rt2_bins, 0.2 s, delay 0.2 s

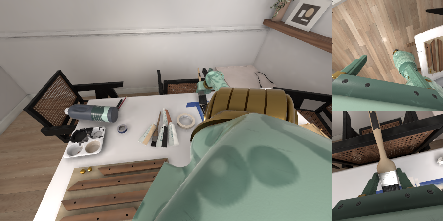R 245 -831 809, 32 -47 -82, -83 -56 0, 50. L 387 432 1182, 0 0 -100, 0 -100 0, 110. Base. Head -62 45. Camera 111 -72 1363, 33 -62 -71, -88 -47 0

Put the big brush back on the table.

0 127 130 140 125 125 128 162 128 128 128 128 128 128 0 128 128 128 128 128
